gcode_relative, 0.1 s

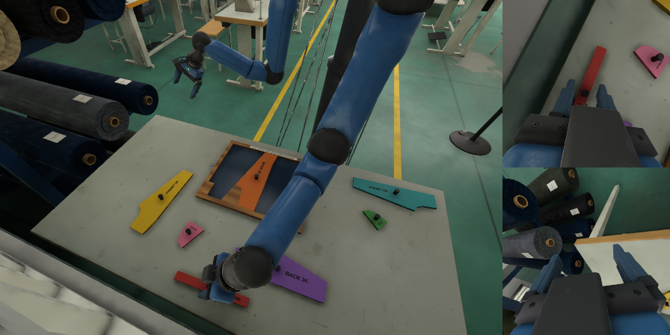R 437 -422 128, 43 -25 -87, -33 85 -41, 94. L 703 354 47, 42 -33 -84, -62 -78 0, 42. Base. Camera 680 545 684, -34 -55 -76, -85 53 -1

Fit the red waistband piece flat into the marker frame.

T2 G91 G1 X0.8 Y-0.3 Z-5.1
